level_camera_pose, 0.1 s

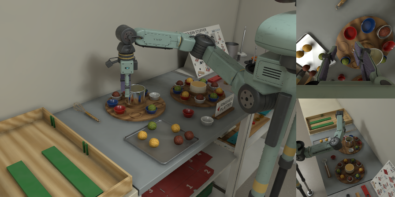R -84 489 1043, -1 100 1, -17 -1 98, 50. Base. Camera 1445, 1 45 89, 100 -2 0
R479622511499600501483499598050 B500500500

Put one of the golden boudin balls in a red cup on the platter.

R485624496500600500487500599050
